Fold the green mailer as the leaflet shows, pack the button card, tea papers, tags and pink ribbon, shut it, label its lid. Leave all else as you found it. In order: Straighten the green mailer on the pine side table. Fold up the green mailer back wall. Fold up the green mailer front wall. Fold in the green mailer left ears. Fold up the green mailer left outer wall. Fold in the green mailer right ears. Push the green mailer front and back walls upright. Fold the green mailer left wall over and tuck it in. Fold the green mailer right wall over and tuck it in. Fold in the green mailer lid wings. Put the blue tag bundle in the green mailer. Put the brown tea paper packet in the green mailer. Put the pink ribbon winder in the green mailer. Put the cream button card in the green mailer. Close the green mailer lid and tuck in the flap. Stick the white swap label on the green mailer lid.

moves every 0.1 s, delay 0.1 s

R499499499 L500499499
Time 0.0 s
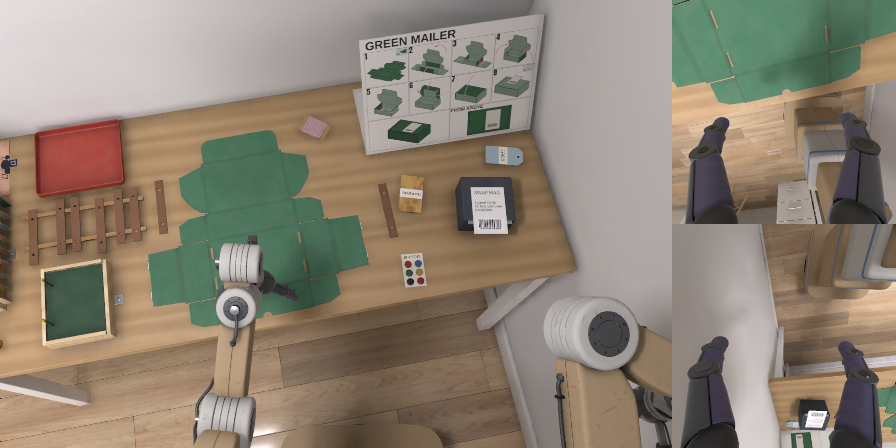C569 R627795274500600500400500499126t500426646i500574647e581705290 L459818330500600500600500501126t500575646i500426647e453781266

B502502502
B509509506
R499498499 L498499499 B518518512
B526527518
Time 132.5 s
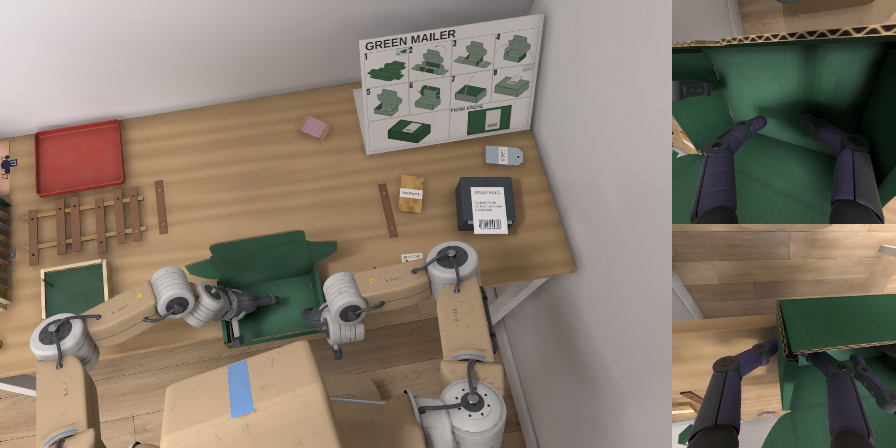C569 R492851331478592533403483484009t500488645i500514644e555774329 L458851333538590520410541485039t500528646i500472647e383775297

R501497498497500514500t500517491i500481491
R500496498497500514500t500510496i500491497
R501496498498500514500t500506498i500496499
R501496499498500514500 Lt500510502
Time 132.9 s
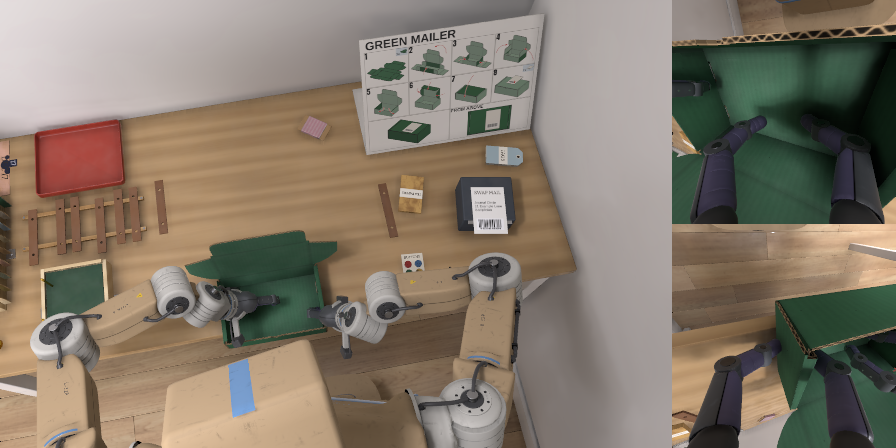C569 R492851331462588530407465486005t500490644i500512645e573776324 L458851333538590520410541485040t500528646i500472647e383775297

R501496500498500514500i500494497
R501496500498500514500t500509497i500491496
R501497500499500510500
R499498499501500499500t500511496i500487495
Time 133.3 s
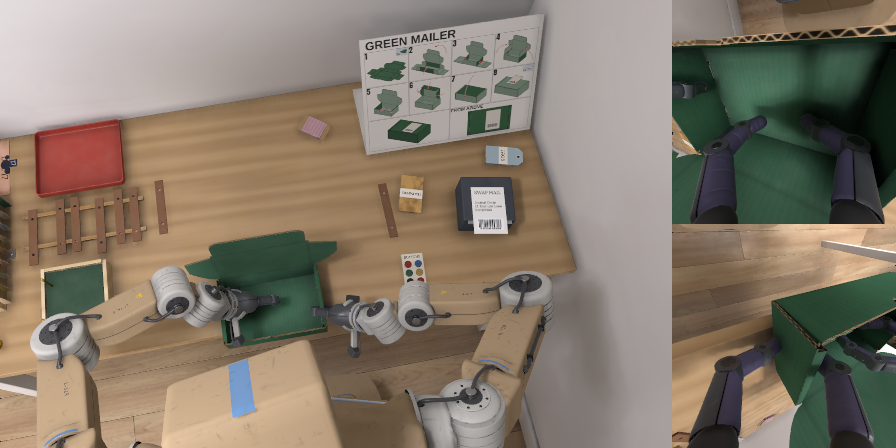C569 R493850331447580527415448487008t500490645i500514646e585777316 L458851333538590520410541485040t500528646i500472647e383775297

R496498498502500489500t500512495i500482492 Lt500509502
R495498498503500484500t500514494i500479490
R495497499503500486500t500516491i500478488e463494524
R497498500502500492500t500519490i500476487
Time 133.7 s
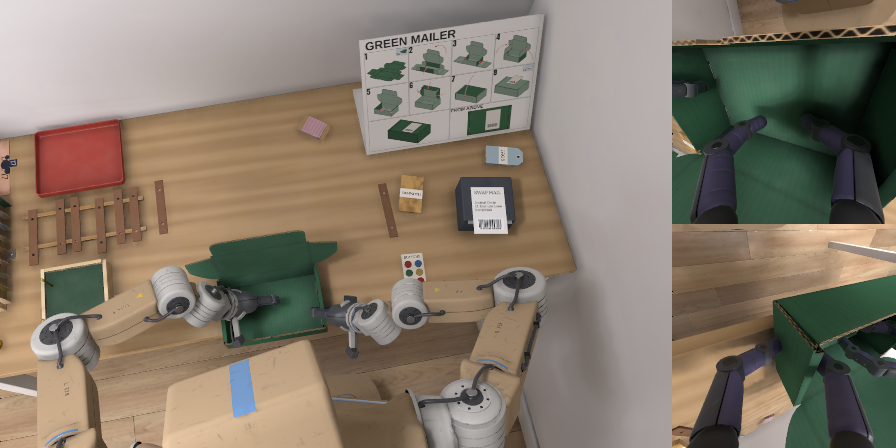C569 R493851331452583528412454486006t500490645i500513646e580777320 L458851333537591520410541485040t500528646i500472647e383775297

R498498500t500520489i500476487
hold
hold
Rt500520489i500475486 L504485499500501499500t500499501i500505500
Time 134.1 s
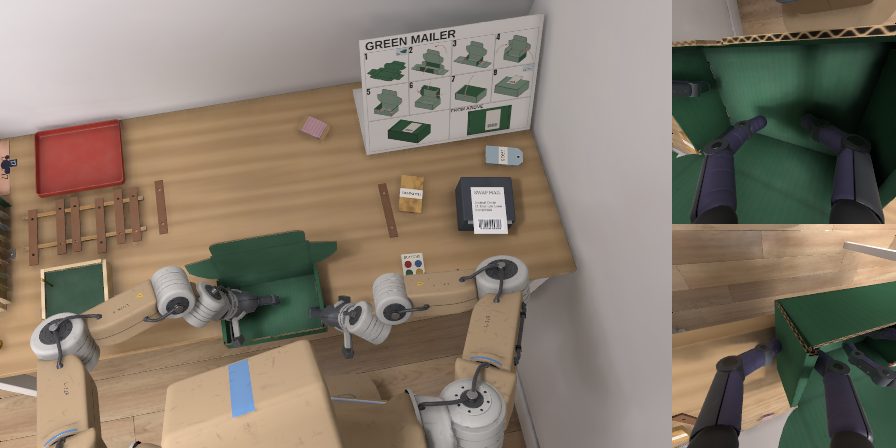C569 R492851331461587530408464485005t500491645i500512645e574776323 L458851333537591520410541485040t500528646i500472647e383775297

Rt500521488i500474485 L509468501501501498500t500497501
Rt500518490i500476487 L511466504502500497500i500505500
Rt500512495i500484493 L510475505502499498500t500493499i500505500
Rt500508497i500490496 L509483507502499498500t500494499i500505500
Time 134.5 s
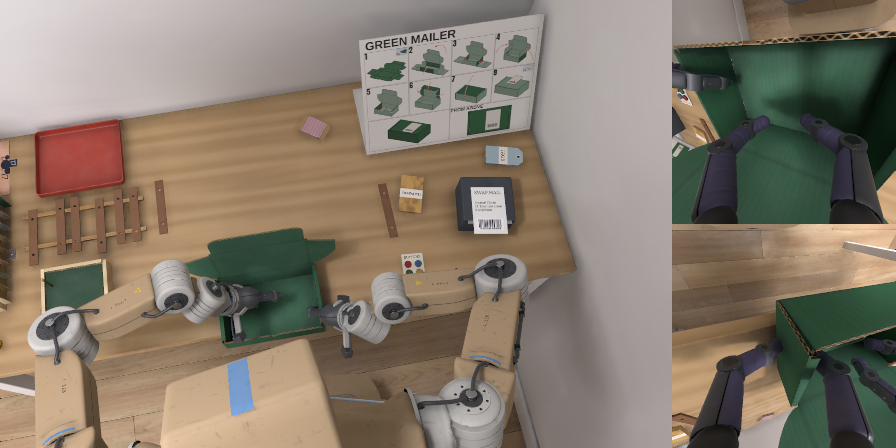C569 R492850331461587530408464485004t500492644i500512645e574776324 L460842334539590521411543486033t500526647i500476647e383772299

L510484508503499497500t500494500i500505500
Ri500489495 L512485508503499497500t500495500i500505500
Ri500488495 L514485508502499498500t500495500i500505500
L516485509502499498500t500495500i500505500
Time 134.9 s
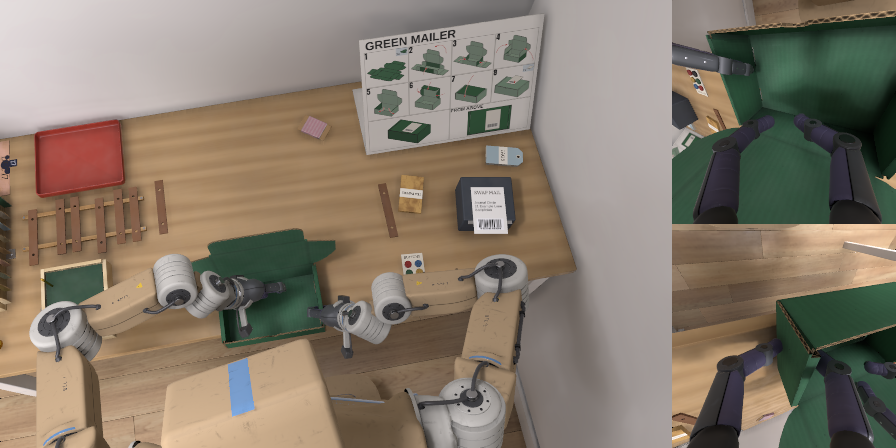C569 R492850331461587530408464485006t500491645i500514646e574776323 L465836337542587524412546486021t500519646i500482647e385770301

L518486509502499498500t500495500i500505500
L521491507502500498500t500495500i500505500
L523496505t500495500i500505500
L523500504t500495500i500505500
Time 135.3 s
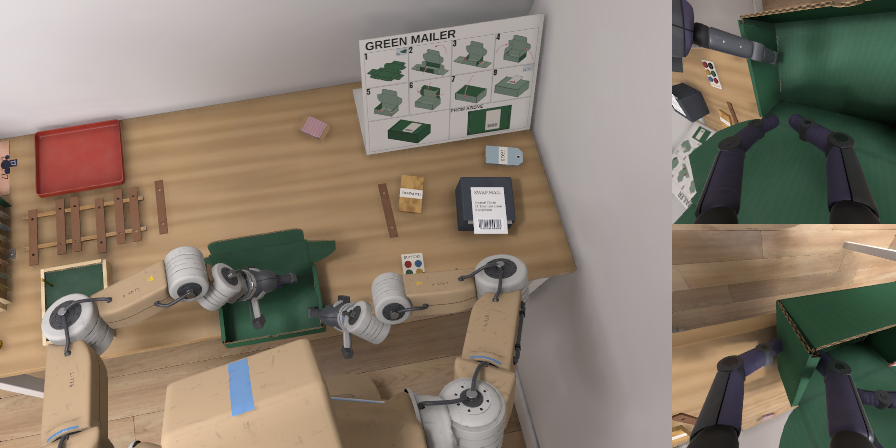C569 R492850331461587530408464485006t500491645i500514646e574776323 L471831341544586527414548486010t500514646i500487647e391768304

L523502503t500495500i500505500
L523503503t500495500i500506500
L521503503t500495497i500509496
L513501501t500486493i500521489
